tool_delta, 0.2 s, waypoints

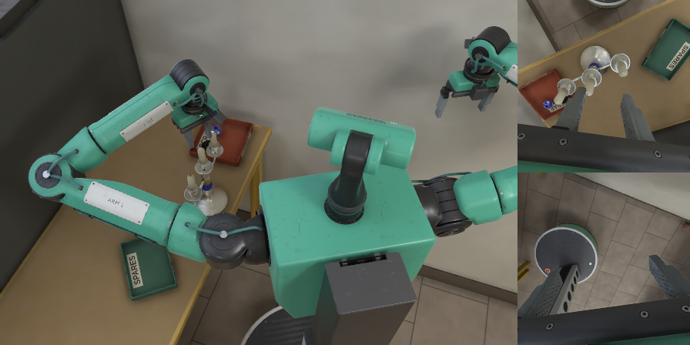R 521 976 919, 0 100 0, 98 0 17, 110. L -167 1014 858, 0 100 0, -81 0 -59, 45. Base. Camera 2207, -1 81 59, 100 1 0

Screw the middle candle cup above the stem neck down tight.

done
